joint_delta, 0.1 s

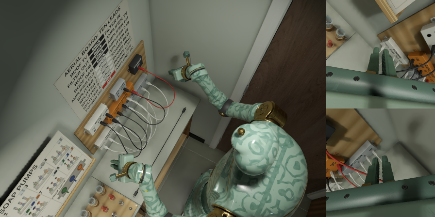R joints 34 14 2 118 53 -130 79, 548 -329 351, 70 -14 -70, -43 -86 -26, 8. L joints 36 14 -17 122 52 -127 104, 546 211 358, 76 2 -66, 41 -80 45, 8. Torso joints 397. Base. Camera 191 357 1593, 22 -36 -91, -87 -49 -2

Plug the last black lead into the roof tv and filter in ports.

R425489457521382537553501 L439496458504406485561501 B500500500
